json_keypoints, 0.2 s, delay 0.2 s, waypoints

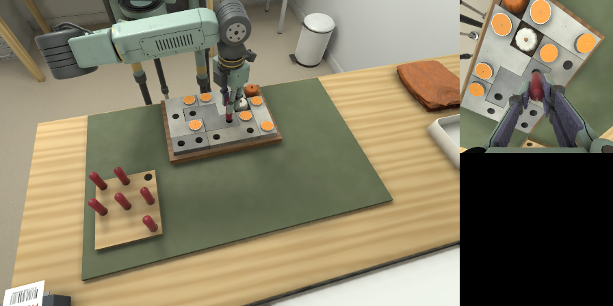R 489 277 136, 0 0 -100, 69 72 0, 19. Base. Camera 1011 282 701, -53 0 -85, -4 100 3
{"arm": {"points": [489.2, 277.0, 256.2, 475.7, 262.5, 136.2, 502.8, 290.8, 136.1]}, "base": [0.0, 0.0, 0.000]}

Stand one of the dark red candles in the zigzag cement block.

{"arm": {"points": [488.0, 278.9, 250.8, 475.2, 265.2, 130.9, 500.4, 291.7, 130.8]}, "base": [-0.2, 1.0, 0.000]}
